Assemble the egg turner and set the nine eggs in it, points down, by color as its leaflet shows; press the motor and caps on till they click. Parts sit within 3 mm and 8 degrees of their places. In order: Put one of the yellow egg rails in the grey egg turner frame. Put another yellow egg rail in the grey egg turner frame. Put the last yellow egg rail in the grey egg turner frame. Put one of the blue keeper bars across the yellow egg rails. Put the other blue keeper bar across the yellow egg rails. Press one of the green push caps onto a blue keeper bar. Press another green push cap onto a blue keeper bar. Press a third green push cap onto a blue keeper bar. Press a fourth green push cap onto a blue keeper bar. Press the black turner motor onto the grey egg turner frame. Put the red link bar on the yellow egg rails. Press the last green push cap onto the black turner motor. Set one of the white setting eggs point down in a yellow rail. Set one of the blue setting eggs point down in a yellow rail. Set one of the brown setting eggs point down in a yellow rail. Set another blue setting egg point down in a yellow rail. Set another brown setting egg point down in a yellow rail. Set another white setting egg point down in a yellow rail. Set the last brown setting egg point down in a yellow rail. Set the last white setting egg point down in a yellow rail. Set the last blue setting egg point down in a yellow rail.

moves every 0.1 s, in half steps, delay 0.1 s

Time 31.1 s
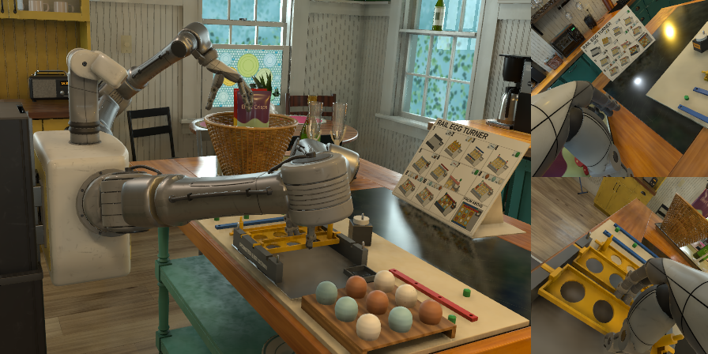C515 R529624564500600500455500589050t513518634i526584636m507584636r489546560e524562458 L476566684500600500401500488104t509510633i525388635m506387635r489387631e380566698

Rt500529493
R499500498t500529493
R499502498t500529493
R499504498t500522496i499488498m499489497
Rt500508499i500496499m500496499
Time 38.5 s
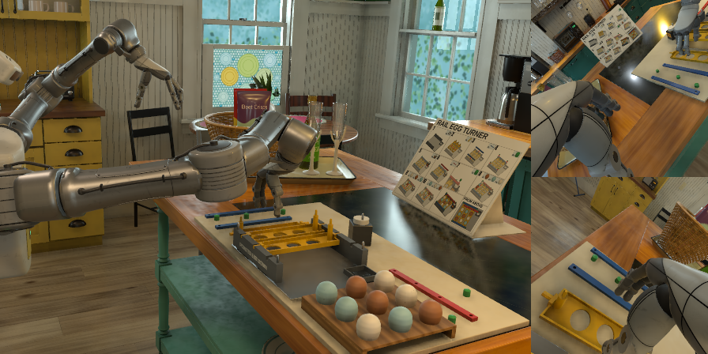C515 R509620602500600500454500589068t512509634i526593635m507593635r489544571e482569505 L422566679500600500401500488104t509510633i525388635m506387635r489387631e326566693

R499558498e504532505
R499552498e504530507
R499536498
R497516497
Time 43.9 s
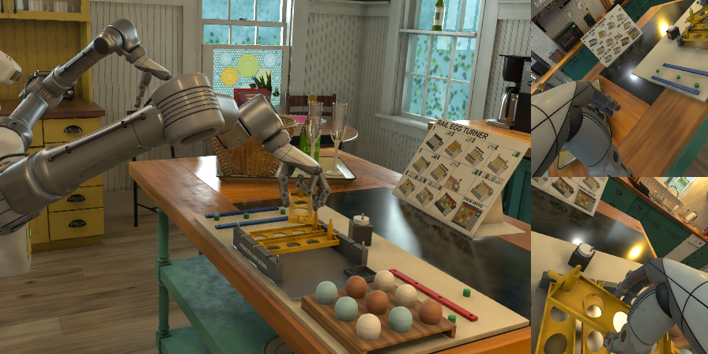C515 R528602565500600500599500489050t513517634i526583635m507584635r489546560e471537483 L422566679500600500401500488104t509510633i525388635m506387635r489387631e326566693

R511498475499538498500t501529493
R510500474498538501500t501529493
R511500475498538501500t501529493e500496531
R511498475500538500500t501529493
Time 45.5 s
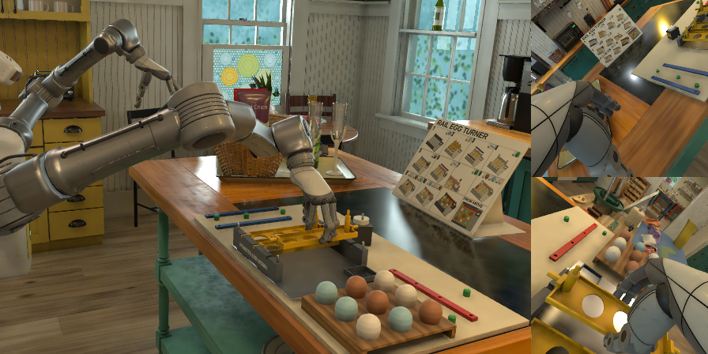C515 R536615548500600500545500411050t513517634i526583635m508584635r489546560e474543499 L422566679500600500401500488104t509510633i525388635m506387635r489387631e326566693

Rt500529493
Rt500529493
Rt501529493
R499500498t501529493
R499508498502504499500t501529493
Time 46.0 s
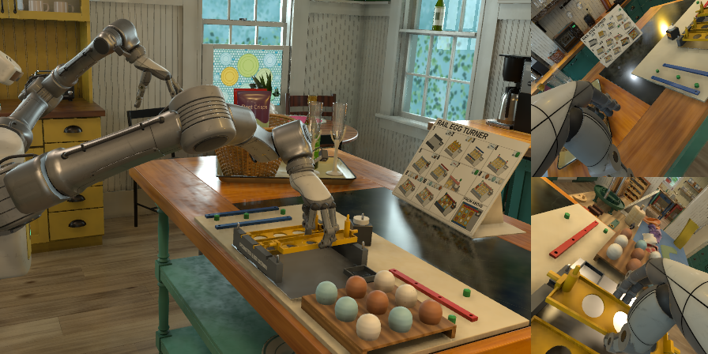C515 R536617548500600500545500411050t513517634i526583635m508584635r489546560e475544499 L422566679500600500401500488104t509510633i525388635m506387635r489387631e326566693

R496514498502508499500t501529493
R496518498t501529493
R499518498t501529493
R500516497t501529493
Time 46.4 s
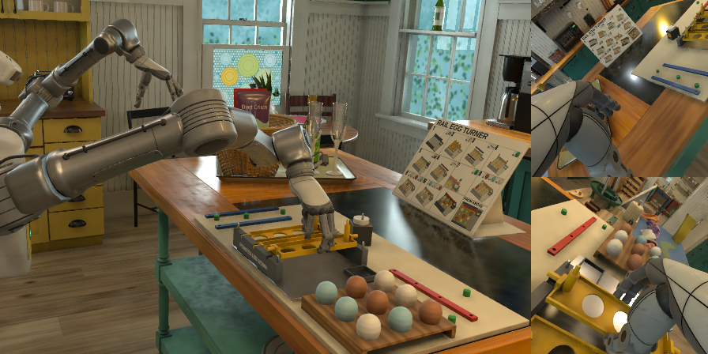C515 R536620548501600500542500409050t513517634i526583635m508584635r489546560e475545500 L422566679500600500401500488104t509510633i525388635m506387635r489387631e326566693

R497514497t501529493
R497512497t501529493
R499510498t501529493
R499506498t501529493
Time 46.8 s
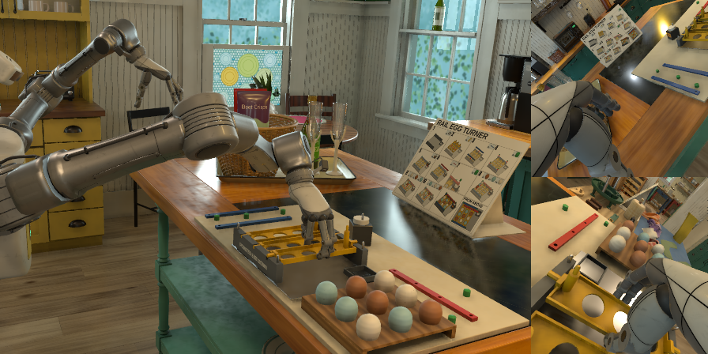C515 R536623548501600500542500409050t513517634i526583635m508584635r489546560e476547500 L422566679500600500401500488104t509510633i525388635m506387635r489387631e326566693

Rt501529493
Rt501529493
Rt501529493
Rt501529493
R499500496t501529493
R499504496t500522496i498488498m499489497
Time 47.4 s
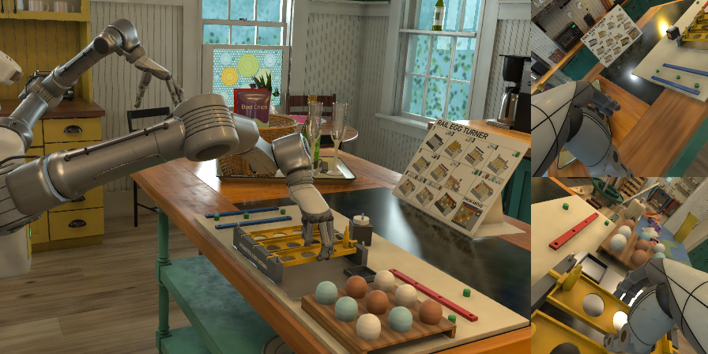C515 R536624548501600501542500409050t513517634i526583635m508584635r489546560e476548500 L422566679500600500401500488104t509510633i525388635m506387635r489387631e326566693

Rt500508499i499496499m500496499
R499500498t500499500i500501500m500501500
hold
Ri500501500m500501500
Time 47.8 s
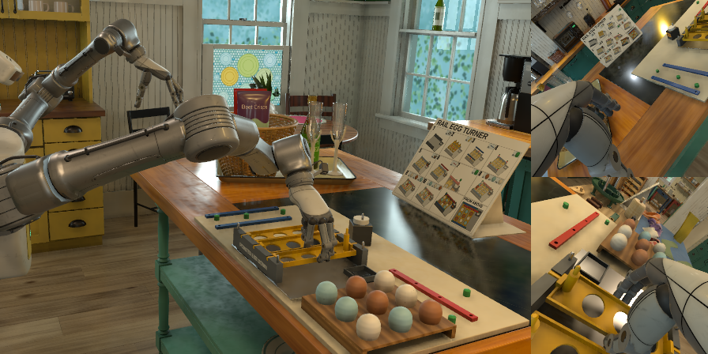C515 R536625548501600500542500409053t513515634i526585635m508585635r489546560e477548500 L422566679500600500401500488104t509510633i525388635m506387635r489387631e326566693

Rt500500499i500501500m500501500
Rt500498500i500503500m500503500
Rt499495500i500505500m500506500r500499503
Ri500504500m500504500r500499506
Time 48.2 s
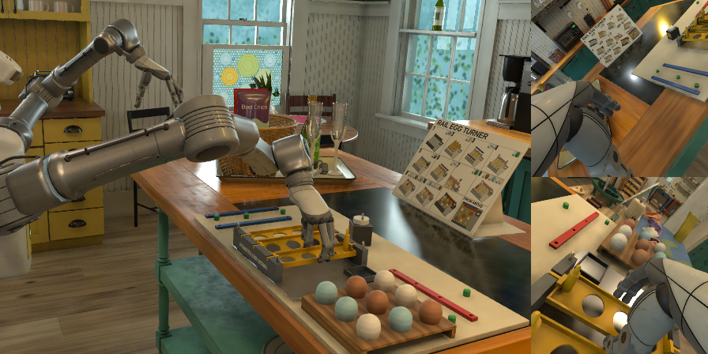C515 R536625548501600500542500409057t513514633i526587635m508588635r489546560e477548500 L422566679500600500401500488104t509510633i525388635m506387635r489387631e326566693

Rt500498500m499501500r500499506
Rr500499506
Rt500501500i499500500r500499505
Rr500499504
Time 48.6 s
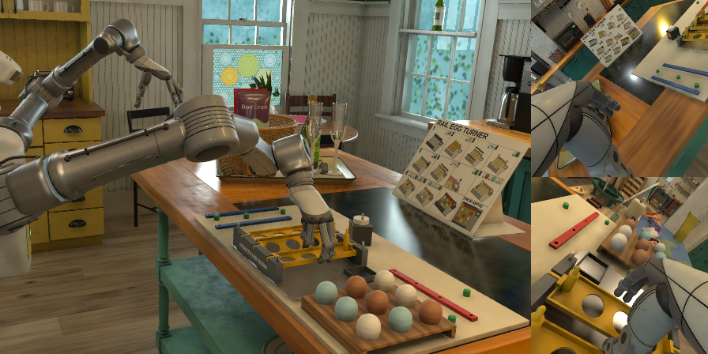C515 R536625548501600500542500409063t512511634i526590635m507590635r489545568e476548500 L422566679500600500401500488104t509510633i525388635m506387635r489387631e326566693

hold
hold
hold
R499484498
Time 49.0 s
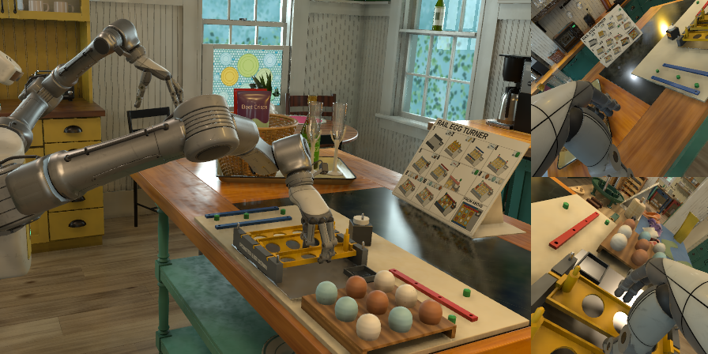C515 R536625548501600500542500409062t512512634i525590635m507590635r489544571e476548500 L422566679500600500401500488104t509510633i525388635m506387635r489387631e326566693

R499466498
R497444497
R497430497e487470506
R499422498
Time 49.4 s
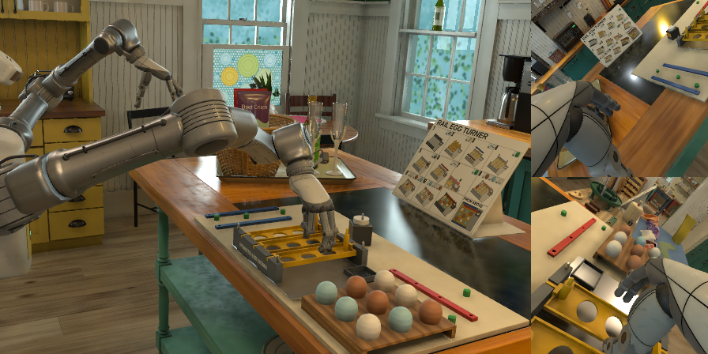C515 R536616548501600501542500409062t512512634i525590635m507590635r489544571e475545499 L422566679500600500401500488104t509510633i525388635m506387635r489387631e326566693

R499426498
R500444497
R499462496
R499482496
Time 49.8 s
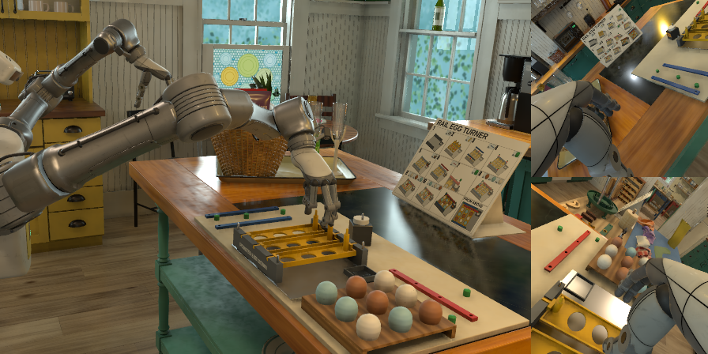C515 R536603548501600501542500409062t512512634i525590635m507590635r489544571e472539499 L422566679500600500401500488104t509510633i525388635m506387635r489387631e326566693

hold
R499498498
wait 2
Rt499498501i499503501m500494498
Rt499491501i497511501m499477488
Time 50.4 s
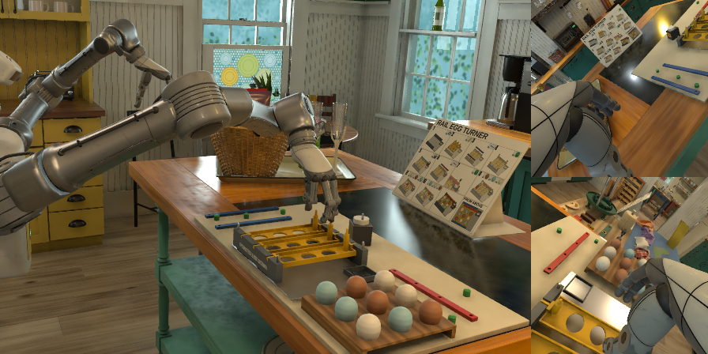C515 R536601548501600500542500409062t512512634i525590635m507590635r489544571e472538499 L422566679500600500401500488104t509510633i525388635m506387635r489387631e326566693

Rt498484500i494516500m499464469
Rt497482499i493516499m500466455
Ri494511498m501483462
Rt499494499m501494478
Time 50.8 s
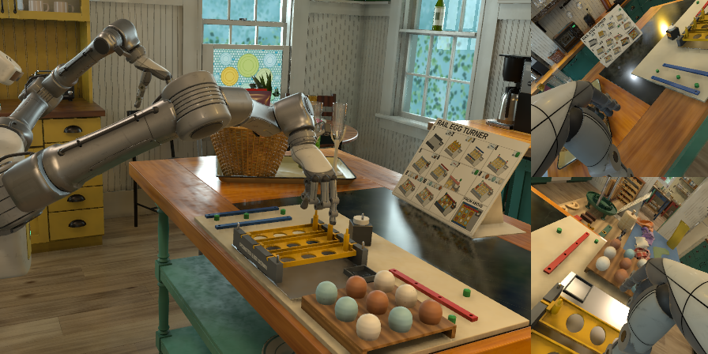C515 R536601548501600500542500409070t509493634i518609635m506549595r489544571e472538499 L422566679500600500401500488104t509510633i525388635m506387635r489387631e326566693

Rm501499491
hold
R497500497t500502501i500499501
R494502502500492500500t501506500i500495501
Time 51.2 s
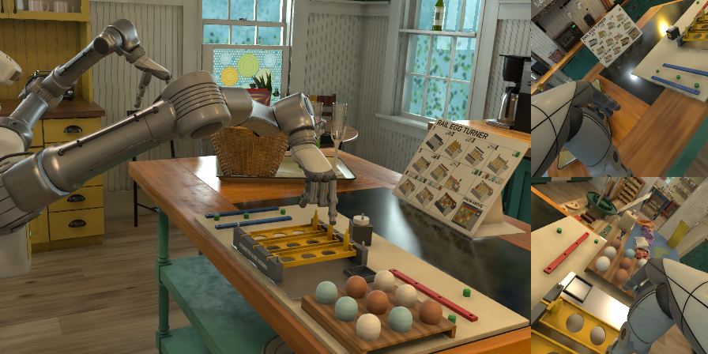C515 R536601548501600500542500409073t509490633i516612634m507547580r489544571e472538499 L422566679500600500401500488104t509510633i525388635m506387635r489387631e326566693

R492502509500484500500t501509501i500492501
R487504519500472500500t502510500i500491500
R480508527500462500500i500490500e498496488
R476510530500454500500i500490499e497494484
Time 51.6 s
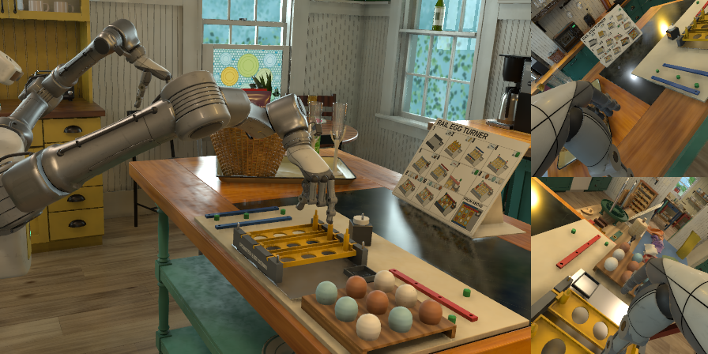C515 R534602552500600500556500417057t510501636i516601635m507547580r489544571e472538498 L422566679500600500401500488104t509510633i525388635m506387635r489387631e326566693

R475510533502450499500t501502499i500490496e499498480
R475512533503448500500t501505499i500490492e501502479
R475512536501448502500t502509496i500490490
R475512536500448500500t502510493i500491493
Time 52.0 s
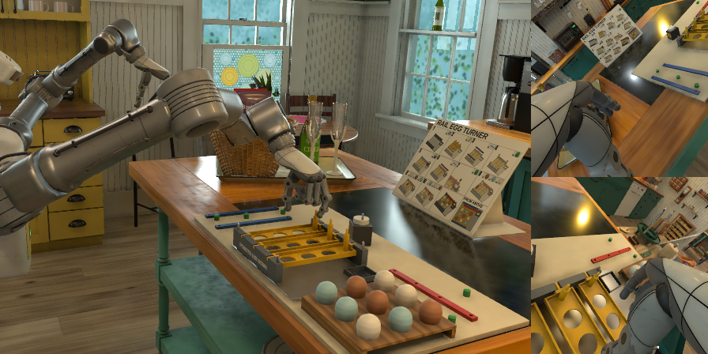C515 R529605560500600500583500444045t511506633i516587629m507547580r489544571e471536493 L422566679500600500401500488104t509510633i525388635m506387635r489387631e326566693

R475512536503448500500t503510490i501491496
R474512534503448500500t502509492i501490499
R475510533501450502500t502510496i501495500
R477510535501450502500t501508498i500496500e504508486
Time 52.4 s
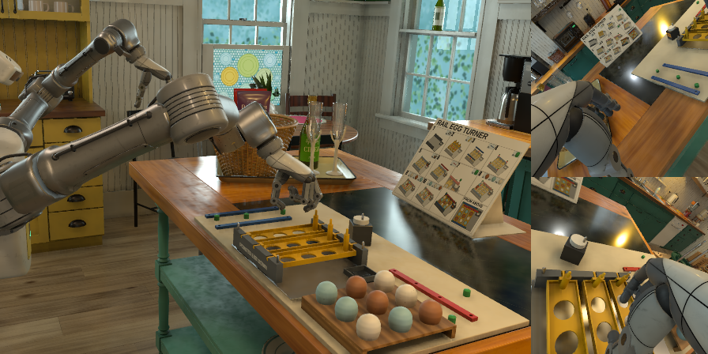C515 R524608568500600500598500479025t514519623i517575624m507547580r489544571e472538489 L422566679500600500401500488104t509510633i525388635m506387635r489387631e326566693

R477512535503448500500t501506500e504510486
R475512536503448500500t501505500e506514485
R477512535503448500500t499498500i500497499e507518489
R477510535501448502500t500504498i501492497m500500498r500500498
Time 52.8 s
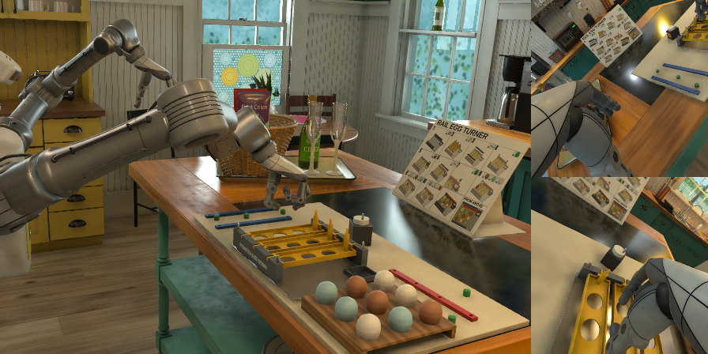C515 R519610576500600500598500518017t516527622i518573624m507547580r489544571e472540486 L422566679500600500401500488104t509510633i525388635m506387635r489387631e326566693

R475512533501448502500t500501500i500499500m499500500r500500501
R475512536501448502500t500503500i499503501
R475510536501450502500i499505502m500500501
R477510535501450502500e508512509
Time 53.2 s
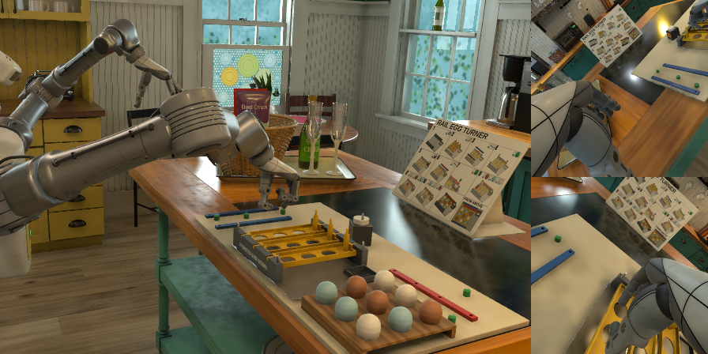C515 R514613585500600499584501554015t516528622i518572623m506547580r489544571e474543484 L422566679500600500401500488104t509510633i525388635m506387635r489387631e326566693

R477510535501448502500e506510513
R476510537500448500500e508512519
R476512537500448500500e509516524
R477512535501450502500e509516526
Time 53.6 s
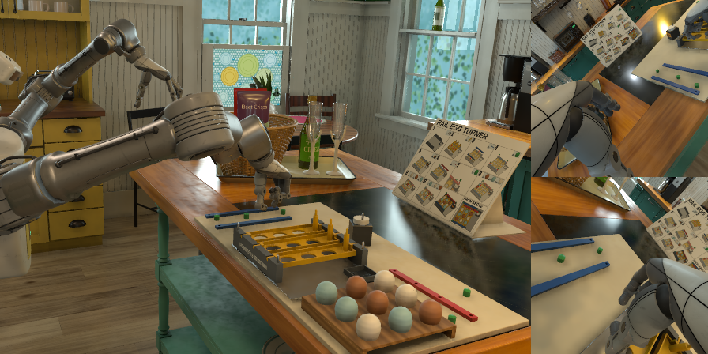C515 R509616593500600498557502582015t516529622i517573624m507547580r489544572e475545487 L422566679500600500401500488104t509510633i525388635m506387635r489387631e326566693

R475512536501450502500
R475508536500448500500
R475510536498448501500
R477512535498450501500
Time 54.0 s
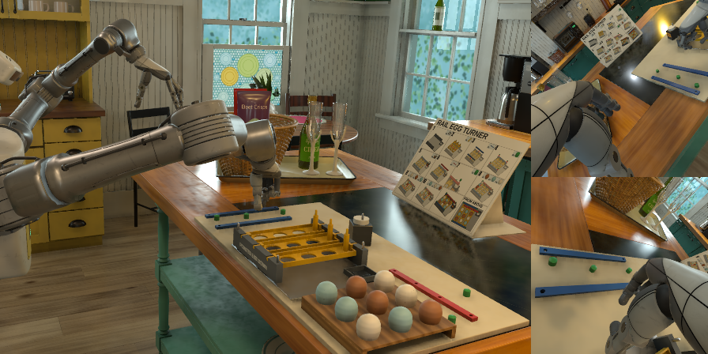C515 R504618601500600497522503598015t516529622i517573624m507547580r489544572e477549493 L422566679500600500401500488104t509510633i525388635m506387635r489387631e326566693

R475512536500448500500
R474510534500448500500
R474510534498450501500
R477510532498454501500e504540561
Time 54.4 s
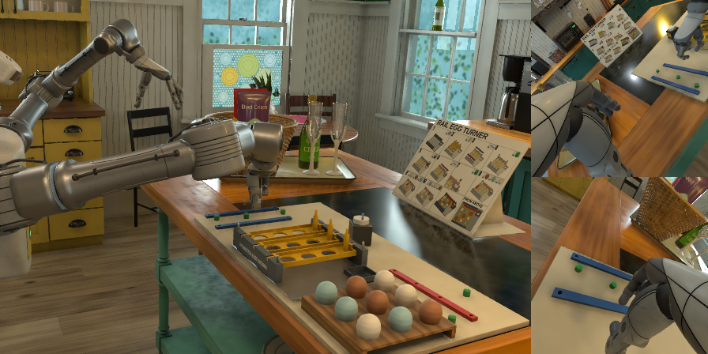C515 R499621610501600497484504599015t516529622i517573624m507547580r489544572e480558501 L422566679500600500401500488104t509510633i525388635m506387635r489387631e326566693

R480508527500458500500e500530557
R485506520500468500500e498526545
R489502512500480500500
R494500505500490500500
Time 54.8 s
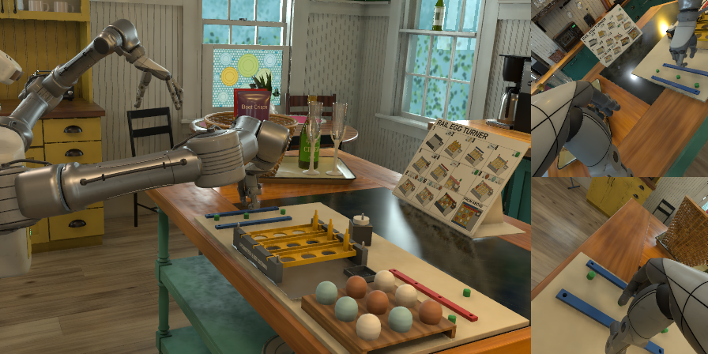C515 R495623616502600497457504590015t516529622i517573624m507547580r489544572e480565512 L422566679500600500401500488104t509510633i525388635m506387635r489387631e326566693

hold
hold
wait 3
R501498494
hold
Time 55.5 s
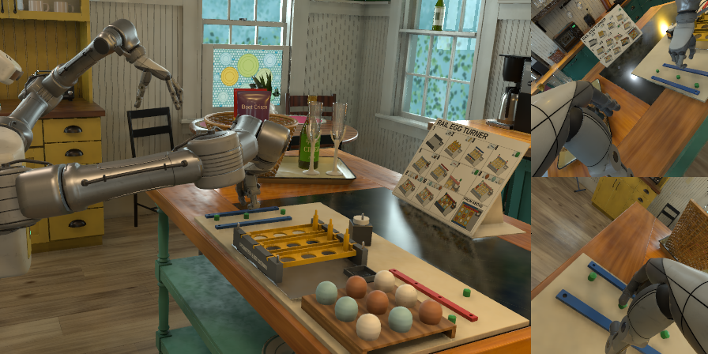C515 R495623616502600496455504589015t516529622i517573624m507547580r489544572e480566514 L422566679500600500401500488104t509510633i525388635m506387635r489387631e326566693

hold
hold
R499514498
R499534498
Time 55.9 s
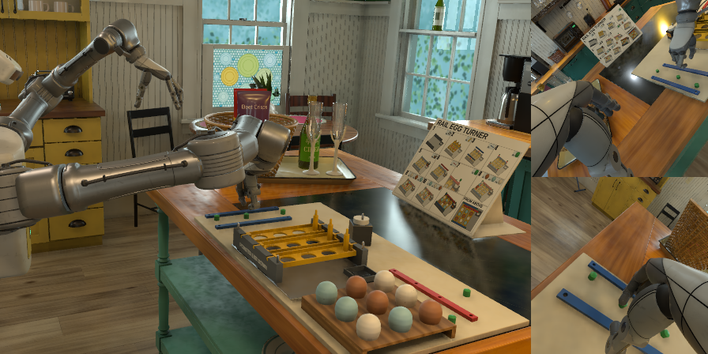C515 R495623616502600496455504589015t516529622i517573624m507547580r489544572e480566514 L422566679500600500401500488104t509510633i525388635m506387635r489387631e326566693

R499550498499502498500
R499556498
R497548500500500500500
R497532497
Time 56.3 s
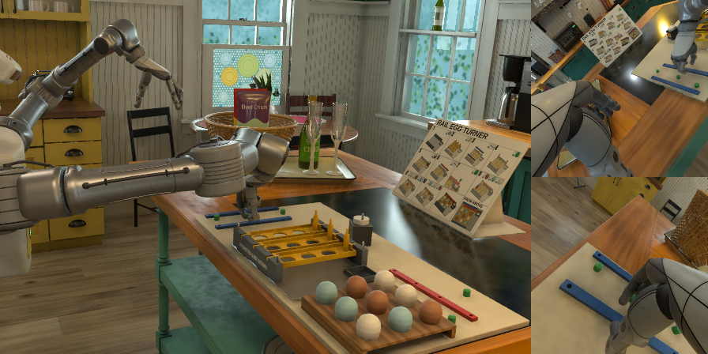C515 R495633616502600496456505589015t516529622i517573624m507547580r489544572e481571514 L422566679500600500401500488104t509510633i525388635m506387635r489387631e326566693

R499516496e499508506
Rt500501500i500500501
Rt501505500i500498502
hold
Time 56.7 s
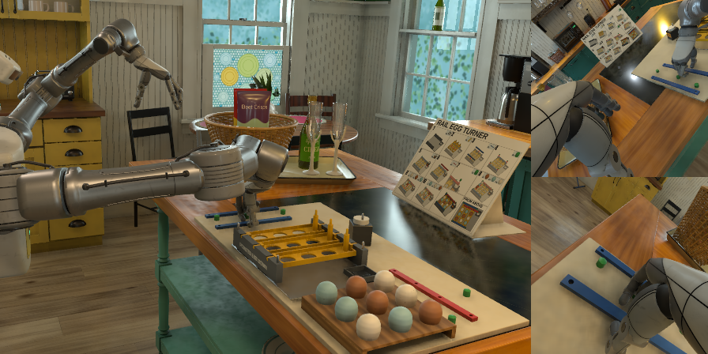C515 R495636617502600497455504589014t516529622i518571622m507547580r489544572e481573515 L421566679500600500401500488104t509510633i525388635m506387635r489387631e326566693

R499512493
Rt501504500i500498502
Rt501504500i500498502
Rt501504500
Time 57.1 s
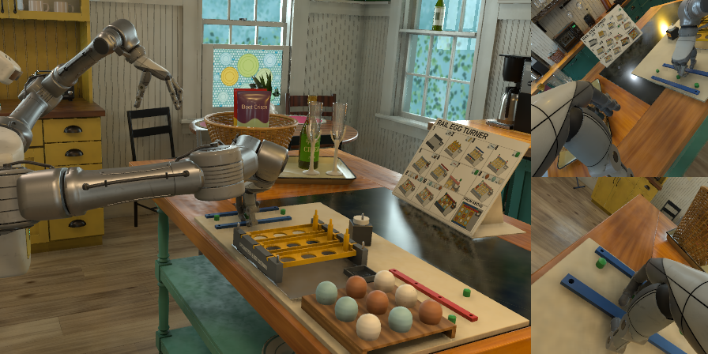C515 R495636617502600497455504589008t517534622i518570622m507547580r489544572e481573515 L421566679500600500401500488104t509510633i525388635m506387635r489387631e326566693

Rt501504500i500498502
Rt501504500i500498502
Rt501504501i500498502
Rt500503499i500498500r500500499
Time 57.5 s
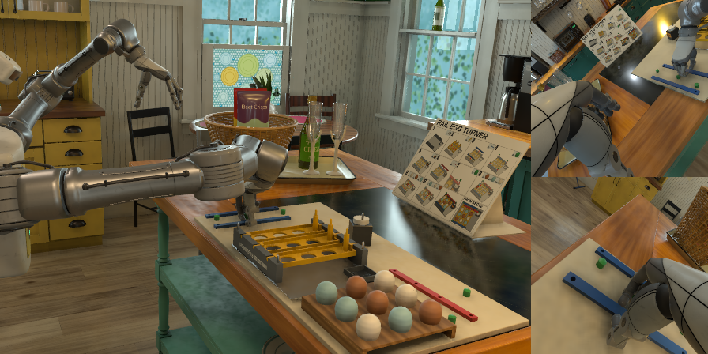C515 R494636617502600497455504589003t518539622i518569622m507547580r489544572e481573515 L421566679500600500401500488104t509510633i525388635m506387635r489387631e326566693

Rt501514494i502487495m500500497r500500497
Rt502523488i504478489
Rt503526487i505476488m500500496r500500497
Rt502525488m500500497r500500497
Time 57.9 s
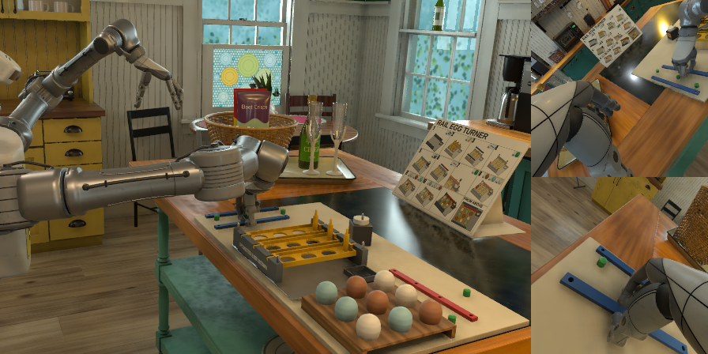C515 R495637616502600496455504589000t518541621i522567621m507547577r489544569e481573515 L422566679500600500401500488104t509510633i525388635m506387635r489387631e326566693

R499500496t503525488m500500497r500500497
R502490496t503526488m500500497r500500497
R502472496t503526487m500500497r500501497
R499450496t503526487m500500497r500501497
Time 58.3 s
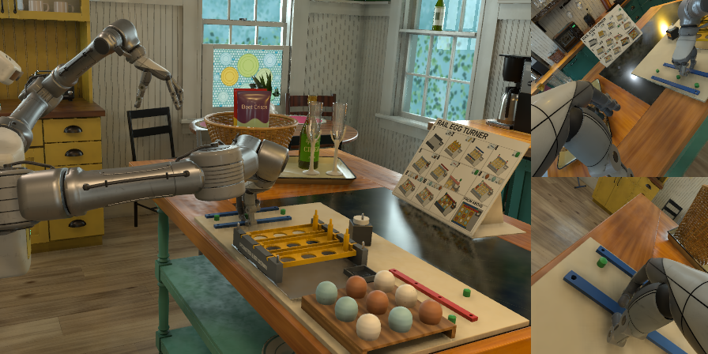C515 R495636616502600496455505589001t518540622i519567622m507547573r489544565e481572515 L422566679500600500401500488104t509510633i525388635m506387635r489387631e326566693

R496424495t503526486m500500497r500501497e493462504
R501408494500504500500t503526486m500500497r500501497e491454505
R515412487500514500500t503526486m500501497e492456494
R529430479500524500500t503526486r500501498e494462484
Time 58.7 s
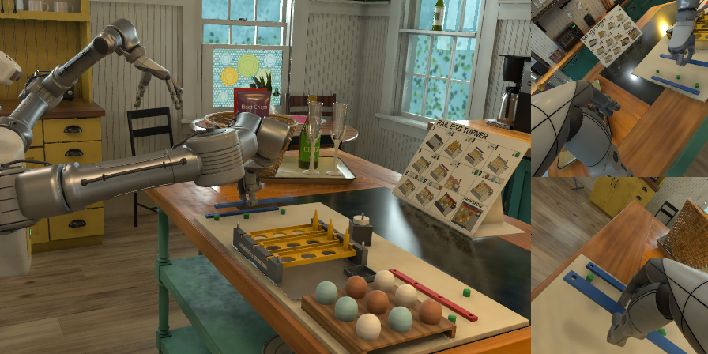C515 R495619616502600496458505590001t518540622i519567622m507547569r489546561e480564514 L422566679500600500401500488104t509510633i525388635m506387635r489387631e326566693

R538456471500532500500t503526486m500501499e497470474
R543476467500536500500t503526486
R543486467500536500500t503526486
R543488470502536499500t503526486
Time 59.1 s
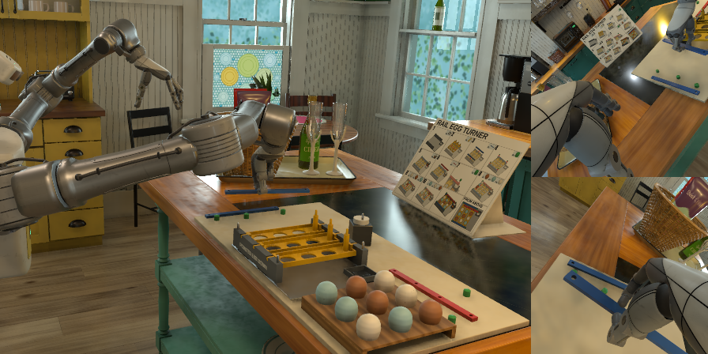C515 R504611610501600495480505598001t518540622i519567622m507548568r489546560e479557507 L422566679500600500401500488104t509510633i525388635m506387635r489387631e326566693

R543488470502538499500t503526486
R543490467500538500500t503526486
R545488466500538500500t503526486e493478482
R543488467502536499500t503526486e493476485
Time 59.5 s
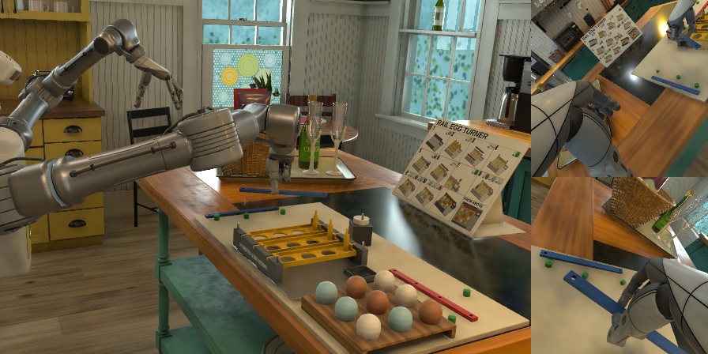C515 R514609603499600495509505599001t518540622i519567622m507548568r489546560e478553501 L422566679500600500401500488104t509510633i525388635m506387635r489387631e326566693

R541488469500536497500t503526486
R541490469499538498500t503526486
R543490467500538500500t503526486
R544488469502536499500t503526486
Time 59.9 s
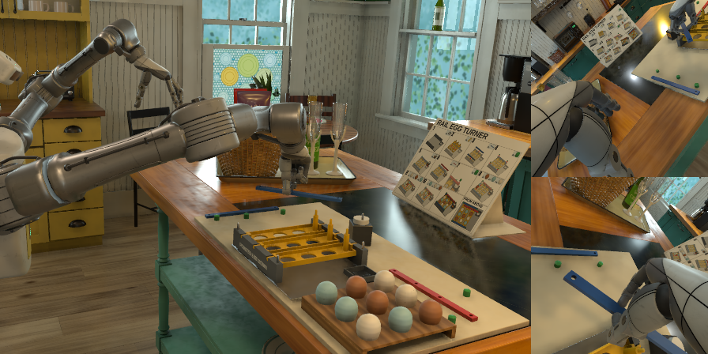C515 R523607597498600496536505593001t518540622i519567622m507548568r489546560e477548497 L422566679500600500401500488104t509510633i525388635m506387635r489387631e326566693

R543488467500536497500t503526486
R543488467499538498500t503526486
R543488467499538498500t503526486e494486508
R544490469499536498500t503526486e493486511
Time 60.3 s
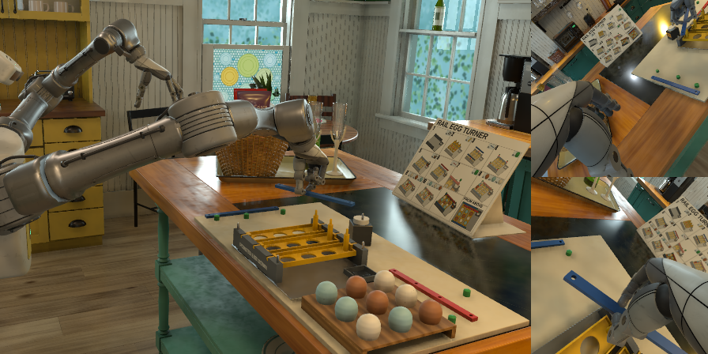C515 R533604590497600496561505579001t518540622i519567622m507548568r489546560e475545495 L422566679500600500401500488104t509510633i525388635m506387635r489387631e326566693

R543488470502536499500t503526486
R541490469502536499500t503526486
R543498467499536498500t503526486
R540512470499534498500t503526486
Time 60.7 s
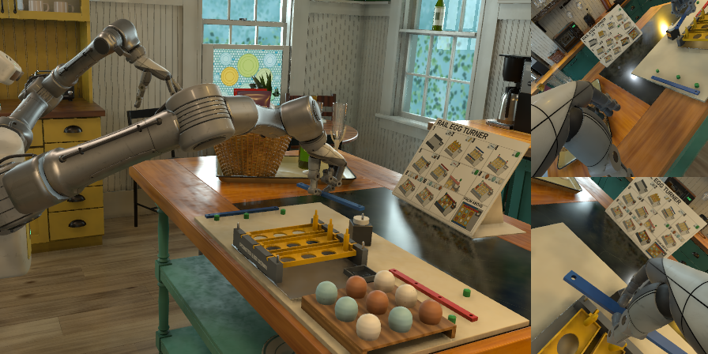C515 R542603584496600498580504560001t518540622i519567622m507548568r489546560e474543495 L422566679500600500401500488104t509510633i525388635m506387635r489387631e326566693

R529534479499526498500t503526486
R517552486499516498500t503526486e509520514
R506550492t503526486e508520509
R501538494500502500500t503526486e508520506
